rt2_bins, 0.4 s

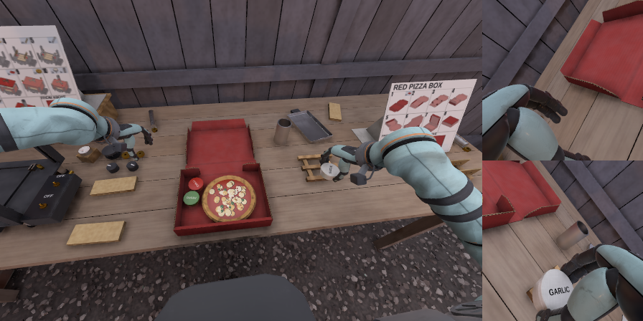R 396 -309 145, 0 0 -100, 98 17 0, 39, tips 13 11 105, 18 64 105, 4 62 105. L 544 228 146, 0 0 -100, -93 36 0, 54, tips 13 -6 104, 18 -73 105, 3 -72 105. Base. Head -8 44. Camera 133 -12 553, 63 -10 -77, -14 -99 2

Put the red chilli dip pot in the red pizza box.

0 124 173 123 128 128 155 179 128 128 128 128 128 128 128 128 128 128 128 128 128 128 128 82 128 128 128 128 128 128 128 128 128 128 128 128 128 128
